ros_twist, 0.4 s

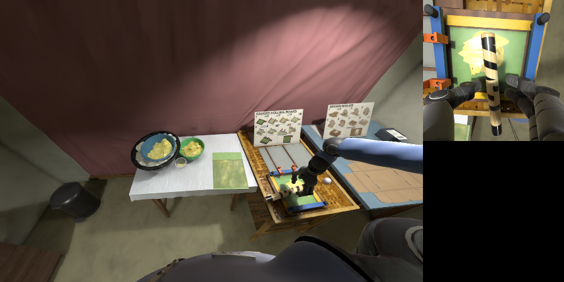R 450 -602 115, 1 -1 -100, -100 0 -1, 48, tips 0 -36 176, 15 35 178, -15 35 178. Base. Camera 133 -23 935, 69 -10 -72, -16 -99 -1

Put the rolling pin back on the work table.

twist: {linear: {x: 0.000, y: 0.083, z: -0.057}, angular: {x: 0.01, y: 0.01, z: 0.26}}
gripper: {position: 0.048}
thumb: {thumb_x: 0.000, thumb_y: 0.000, thumb_z: 0.000}
index: {index_x: 0.000, index_y: 0.000, index_z: 0.000}
middle: {middle_x: 0.000, middle_y: 0.000, middle_z: 0.000}
cmd_vel: {linear: {x: 0.000, y: 0.000}, angular: {z: 0.000}}
